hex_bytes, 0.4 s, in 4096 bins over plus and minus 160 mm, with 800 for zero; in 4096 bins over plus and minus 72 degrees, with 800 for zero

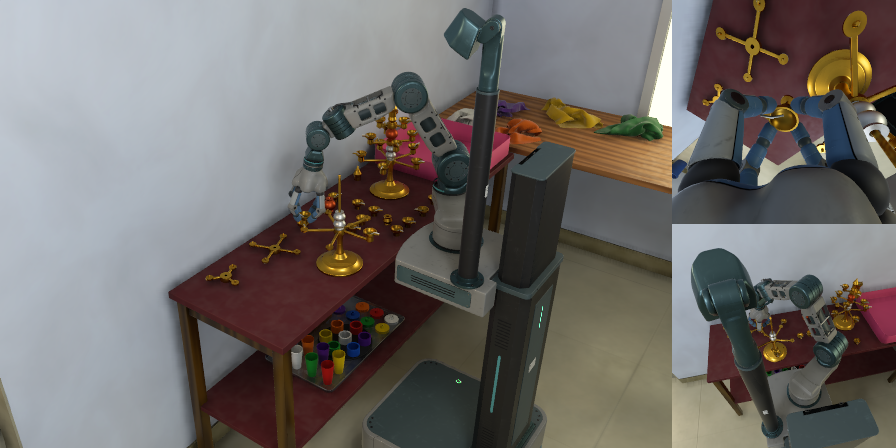R -99 1086 1893, -17 99 -2, 72 10 -69, 34, tips 0 -26 157, 26 0 157, 0 26 157, -27 0 157. Base. Camera 1273, 0 51 86, 100 0 0

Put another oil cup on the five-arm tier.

8057F78787DC7E173DE1A800800800800800800800800800800800800800800800
